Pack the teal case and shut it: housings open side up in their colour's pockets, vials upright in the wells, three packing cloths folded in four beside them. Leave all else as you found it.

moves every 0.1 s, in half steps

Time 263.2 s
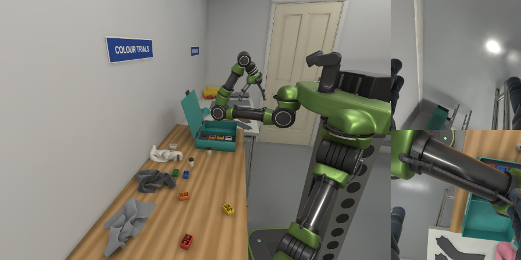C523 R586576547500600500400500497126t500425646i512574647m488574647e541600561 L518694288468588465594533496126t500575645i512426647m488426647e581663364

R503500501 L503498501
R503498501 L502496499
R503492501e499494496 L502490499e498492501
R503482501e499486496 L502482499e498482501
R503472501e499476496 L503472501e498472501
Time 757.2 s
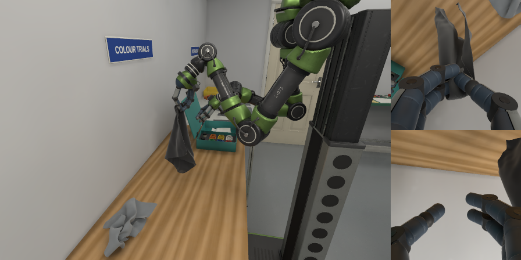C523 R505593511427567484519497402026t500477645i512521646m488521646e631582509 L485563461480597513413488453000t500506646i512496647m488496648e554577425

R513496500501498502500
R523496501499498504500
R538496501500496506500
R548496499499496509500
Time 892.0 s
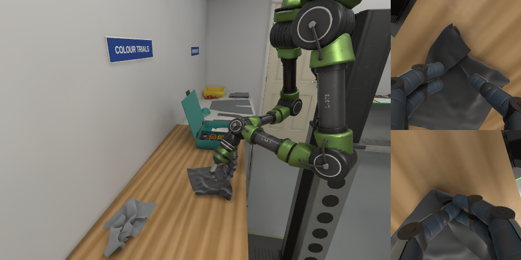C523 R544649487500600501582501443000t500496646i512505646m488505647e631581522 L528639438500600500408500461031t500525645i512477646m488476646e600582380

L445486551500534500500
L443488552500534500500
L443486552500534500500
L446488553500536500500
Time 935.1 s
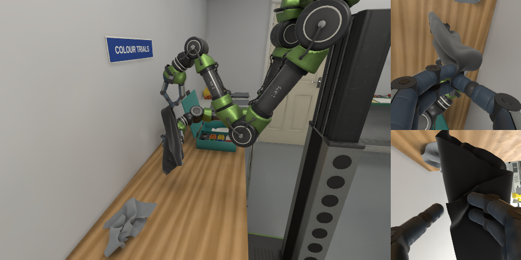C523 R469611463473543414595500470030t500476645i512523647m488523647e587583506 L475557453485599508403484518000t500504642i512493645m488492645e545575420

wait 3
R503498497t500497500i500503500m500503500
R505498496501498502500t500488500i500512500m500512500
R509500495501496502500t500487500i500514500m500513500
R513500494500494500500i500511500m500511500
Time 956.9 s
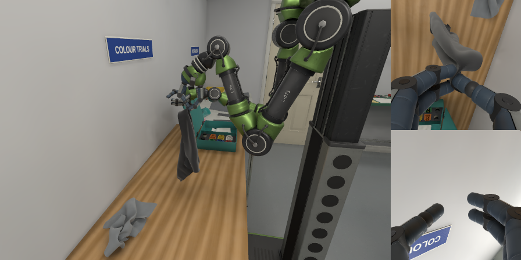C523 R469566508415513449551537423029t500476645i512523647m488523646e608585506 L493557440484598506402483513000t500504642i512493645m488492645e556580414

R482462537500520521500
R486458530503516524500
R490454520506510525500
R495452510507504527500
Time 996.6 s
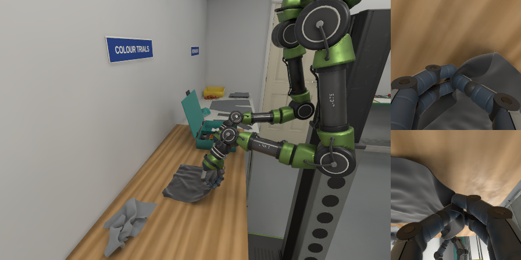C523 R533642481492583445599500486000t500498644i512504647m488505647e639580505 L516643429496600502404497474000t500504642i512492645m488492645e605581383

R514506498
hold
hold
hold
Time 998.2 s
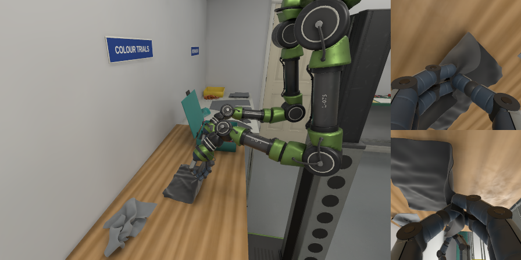C523 R516631486485583446599509487000t500498644i512504647m488505647e628583504 L500634434479598500406480471000t500504642i512492645m488492645e599583387

R452496515501500510500 L454498513497496516500
R452502515503500510500 L454502513497496516500
R452508515504500511500 L456508512496496514500
R452512515504500511500 L456512512496496514500
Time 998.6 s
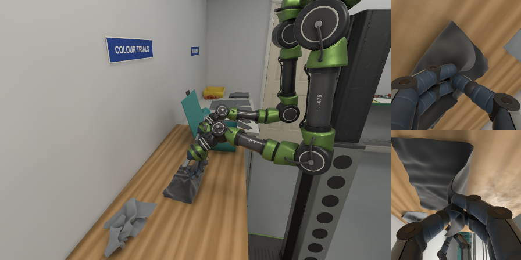C523 R507632489481583447598515487000t500498644i512504647m488505647e622584505 L492635436470596498409471469000t500504642i512492645m488492645e594584391

R452516515502500512500 L459514511496496514500
R454518515501500510500 L459514511497496516500
R456520514501500510500 L463516510498496513500
R460522513503500510500 L465518509498496513500
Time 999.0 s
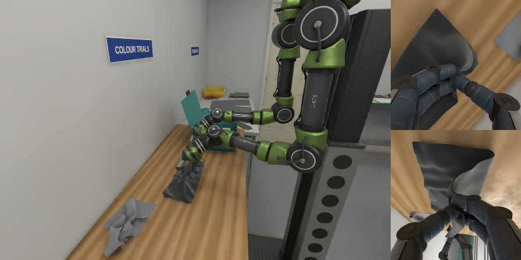C523 R499635491476582448597520487000t500498644i512504647m488505647e615585505 L485637438463593495413464468000t500504642i512492645m488492645e590585394

R460526513503500510500 L467522508495496512500
R462530512502500508500 L467526508495496512500
R464534512502502508500 L469530508495496510500
R466536511502502508500 L473532507495496510500
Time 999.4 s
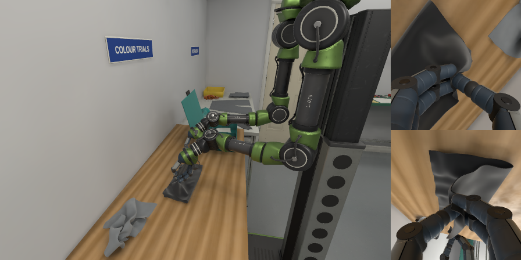C523 R492641493472582449596525488000t500498644i512504647m488505647e609585506 L479641440457590492416457467000t500504642i512492645m488492645e585585397

R473534509 L478530505497496509500
R480526509502500506500 L484524503
R489516506m500483491 L492514501499498504500
hold
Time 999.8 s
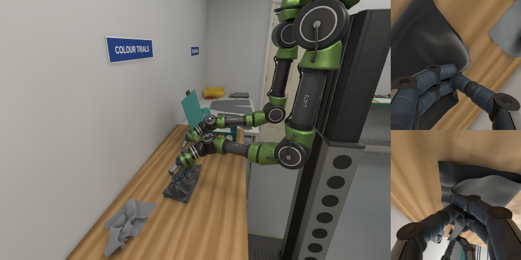C523 R488645494470581450595527488000t500498644i512504647m488505647e605585507 L476645441454588490418454466000t500504642i512492645m488492645e582585400

hold
hold
R508490499499500498500 L505494496499500498500
R516480497498500494500 L511488494501502496500
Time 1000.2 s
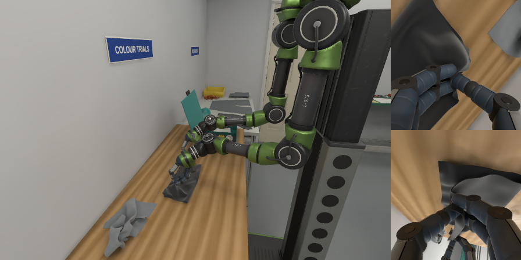C523 R489645494471581450596527488000t500498644i512504647m488505647e605585507 L476645441455589490418454466000t500504642i512492645m488492645e582585400

R527468493498500492500 L518478492501502491500
R536460493496500489500 L526474490503502489500
R543458490496500489500 L532470488505504488500
R545458490496500487500 L534472487504504486500
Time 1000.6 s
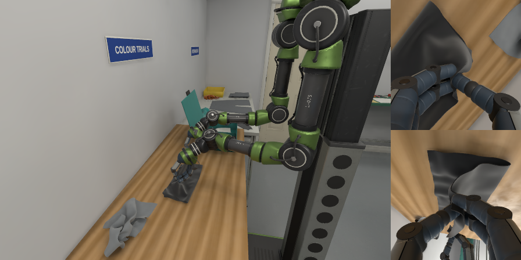C523 R493639493475582449597522487000t500498644i512504647m488505647e609585506 L479641440459591493415459467000t500504642i512492645m488492645e585585398

R547466489498500486500 L536478487504504486500
R549474489497500484500 L538482486504504486500
R553480487497500484500 L544488486504504486500
R556486486495500485500 L550490484503504484500
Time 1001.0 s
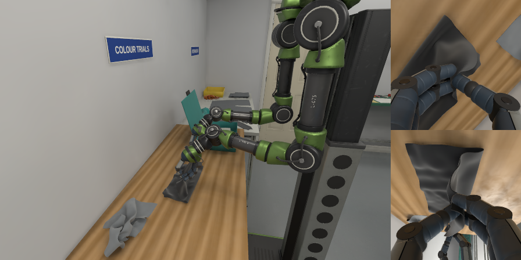C523 R502634490483583447598512487000t500498644i512504647m488505647e614585506 L486637438467594497411468468000t500504642i512492645m488492645e589585395

R561488487495500485500 L555492482501504485500
R563492486495500485500 L557492482501502485500
R559492487497500484500 L553494483501502485500
R555498487497498484500 L550498484501502485500
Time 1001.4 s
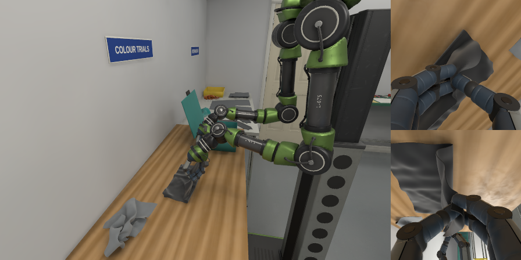C523 R512633488490583445599503486000t500498644i512504647m488505647e620584505 L495636436476597498408476469000t500504642i512492645m488492645e594584391

R545512490497498484500 L542512487502502487500
R539528492495500485500 L534526489501502489500
R530536495496500489500 L526532490499500492500
R522534495497500490500 L518530492500500494500
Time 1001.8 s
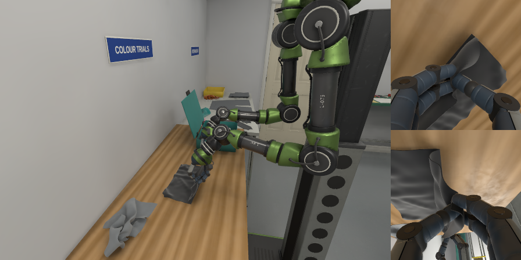C523 R518638486496582444599495486000t500498644i512504647m488505647e623584505 L500640434481598499406482470000t500504642i512492645m488492645e597584389

R514522498 L513520494
hold
hold
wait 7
R494498502 L494500500499500503500
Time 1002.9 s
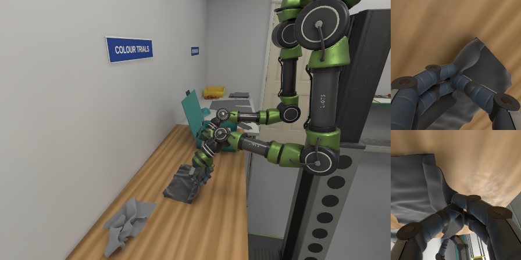C523 R519640486498582443599493487000t500498644i512504647m488505647e623584505 L501642434483598500406483470000t500504642i512492645m488492645e597584389

R485498505 L484500503
R471500509499500498500 L473500507500500506500
R462500512 L463502508499500509500
R456500514 L459502509499500509500
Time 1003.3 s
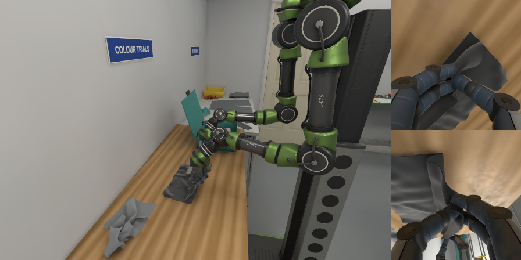C523 R515640487498582443599493487000t500498644i512504647m488505647e618585505 L497642435480598499406480470000t500504642i512492645m488492645e595584390

R452498515499500498500 L457500511499500511500
R452500515 L461502510497498511500
R454502515499500498500 L463504510498496513500
R456506514499500498500 L467508508498496513500
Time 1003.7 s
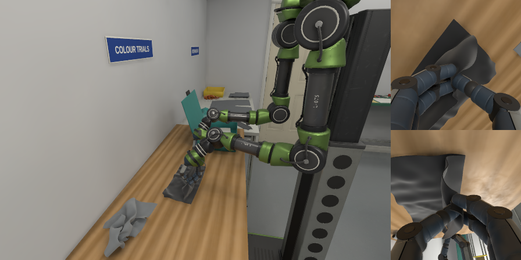C523 R506640489499582443599491487000t500498644i512504647m488505647e609585506 L490642437474596498408474470000t500504642i512492645m488492645e591585393

R454508515499500498500 L467512508498496513500
R454512515501500497500 L469514508495496512500
R456514514501500497500 L469516508495494512500
R461518515499500496500 L469516508495494510500
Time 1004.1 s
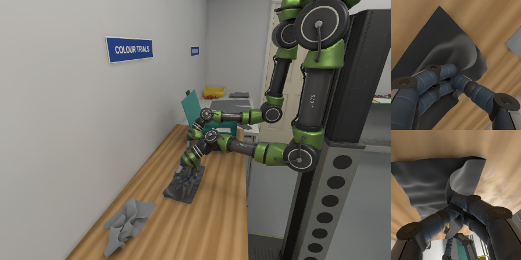C523 R498642492501582443599490487000t500498644i512504647m488505647e600585508 L484644439467594496411467468000t500504642i512492645m488492645e587585396

R462522514499500496500 L471518507497494509500
R462526512499500496500 L473518509497496509500
R464530512 L477520505496496508500
R471528509499500498500 L480518504496496508500
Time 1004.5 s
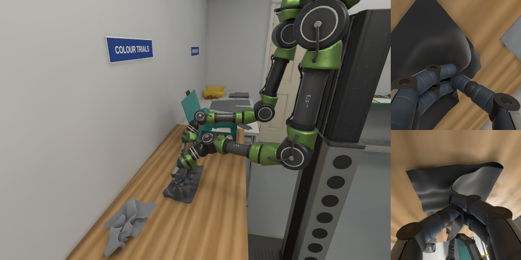C523 R492646493503582442598487487000t500498644i512504647m488505647e591584509 L479647440463593493413463466000t500504642i512492645m488492645e583585399

R480522509 L486516502
R489512506 L492510502
R497506503500502500500
hold
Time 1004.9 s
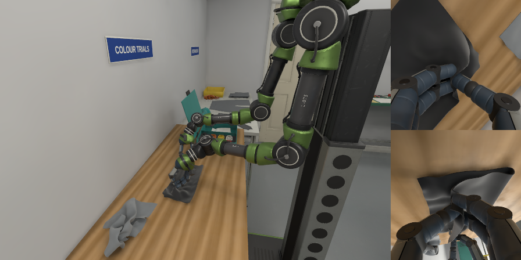C523 R488650494504581442598487487000t500498644i512504647m488505647e587583510 L476649441460591492415460466000t500504642i512492645m488492645e580585401

hold
hold
hold
R501498502 L497500497497500505500
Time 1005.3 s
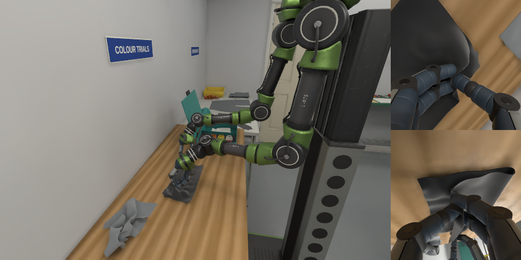C523 R488650494503581442598487487000t500498644i512504647m488505647e587583510 L476649441460591492415460466000t500504642i512492645m488492645e580585401

R498500501 L493498498497500509500
R498500501 L487496498496500514500
R498502501 L487496498495498518500
R496504501 L487498500495498523500
